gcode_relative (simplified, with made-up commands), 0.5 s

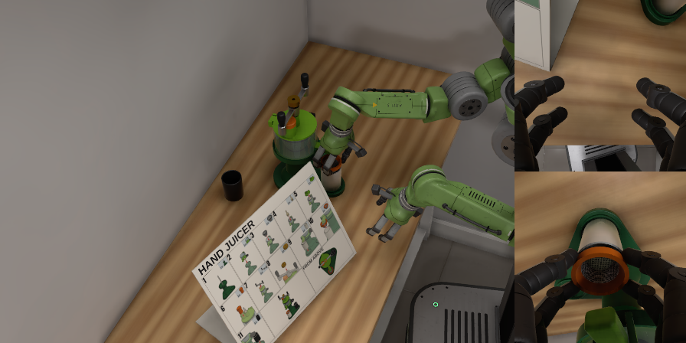R 499 -93 111, 17 -12 -98, 53 85 -1, 41, tips 19 -29 146, 18 29 146, -18 30 146, -18 -30 147. L 349 75 87, 42 -25 -87, -22 -96 17, 72, tips 19 44 146, 18 -44 147, -18 -44 147, -18 43 147. Base. Camera 337 1259 1572, 18 -65 -74, -98 -19 -8

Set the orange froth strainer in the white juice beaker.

T1 G91 G1 X-0.5 Y0.8 Z-11.4 A0.0 B0.0 C0.0 S26.7
T2 G91 G1 X0.0 Y0.0 Z0.0 A0.0 B0.0 C0.0 S71.8
